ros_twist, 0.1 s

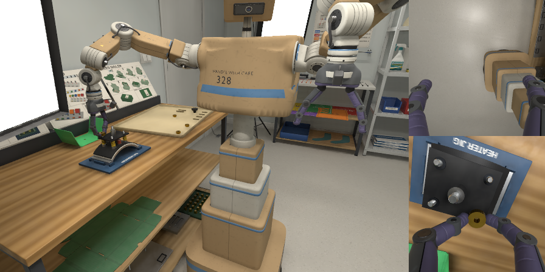R 384 -508 128, 0 0 -100, 97 26 0, 20, tips 0 -18 145, 0 18 146. L 388 332 285, 0 0 -100, 0 -100 0, 126, tips 0 75 146, 0 -74 147. Base. Camera 1026 299 485, -83 -41 -38, -44 90 -2

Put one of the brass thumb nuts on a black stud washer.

right_twist: {linear: {x: 0.000, y: 0.000, z: 0.000}, angular: {x: 0.00, y: 0.02, z: -0.03}}
right_gripper: {position: 0.005}
right_thumb: {thumb_x: 0.000, thumb_y: -0.047, thumb_z: 0.020}
right_index: {index_x: 0.000, index_y: 0.058, index_z: 0.022}
left_twist: {linear: {x: 0.000, y: 0.000, z: 0.000}, angular: {x: 0.00, y: 0.00, z: 0.00}}
left_gripper: {position: 0.126}
left_thumb: {thumb_x: 0.000, thumb_y: 0.000, thumb_z: 0.000}
left_index: {index_x: 0.000, index_y: 0.000, index_z: 0.000}
cmd_vel: {linear: {x: 0.000, y: 0.000}, angular: {z: 0.00}}
